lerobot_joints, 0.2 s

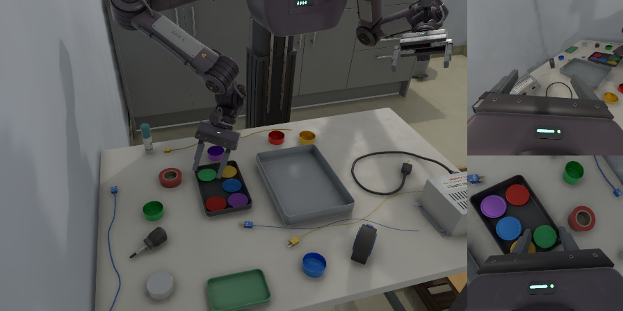R joints 39 83 -74 123 -56 -60 -27, 369 -425 31, 36 -47 -80, -60 -78 19, 57. L joints -18 24 22 138 -60 -8 -150, 443 140 266, 69 -69 -22, -72 -62 -29, 110. Torso joints 740. Base. Camera 1104 -640 686, -73 29 -62, 37 93 -1
{"right_j1.pos": 38.5, "right_j2.pos": 82.9, "right_j3.pos": -74.4, "right_j4.pos": 122.7, "right_j5.pos": -56.1, "right_j6.pos": -59.9, "right_j7.pos": -27.0, "right_grip.pos": 52, "left_j1.pos": -17.6, "left_j2.pos": 24.2, "left_j3.pos": 21.8, "left_j4.pos": 138.2, "left_j5.pos": -59.7, "left_j6.pos": -7.7, "left_j7.pos": -150.0, "left_grip.pos": 100, "t1.pos": 740.0, "forward.pos": 0.0, "left.pos": 0.0, "turn_left.pos": 0.0}

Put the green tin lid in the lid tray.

{"right_j1.pos": 38.5, "right_j2.pos": 82.9, "right_j3.pos": -74.4, "right_j4.pos": 122.7, "right_j5.pos": -56.1, "right_j6.pos": -59.9, "right_j7.pos": -27.0, "right_grip.pos": 60, "left_j1.pos": -17.6, "left_j2.pos": 24.2, "left_j3.pos": 21.8, "left_j4.pos": 138.2, "left_j5.pos": -59.7, "left_j6.pos": -7.7, "left_j7.pos": -150.0, "left_grip.pos": 100, "t1.pos": 740.0, "forward.pos": 0.0, "left.pos": 0.0, "turn_left.pos": 0.0}
